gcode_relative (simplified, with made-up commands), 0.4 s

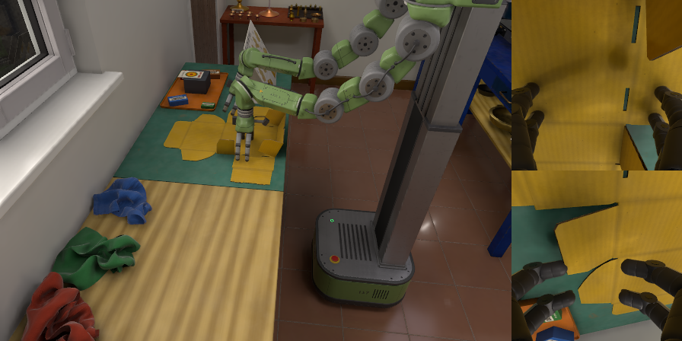R 678 -153 41, 35 16 -92, 0 99 17, 53, tips 18 -37 131, 18 32 131, -18 32 130, -18 -32 130. L 578 70 15, 1 0 -100, 1 100 0, 126, tips 18 73 146, 18 -73 146, -18 -73 146, -18 73 147. Base. Camera 419 1299 877, 7 -78 -62, -99 -11 2

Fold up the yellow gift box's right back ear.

T1 G91 G1 X-0.1 Y30.4 Z17.6 A6.0 B0.2 C-0.2 S43.7
T1 M100 (thumb) 0.0 2.7 -0.1
T2 G91 G1 X0.1 Y0.5 Z-0.1 A0.0 B0.0 C0.0 S115.4
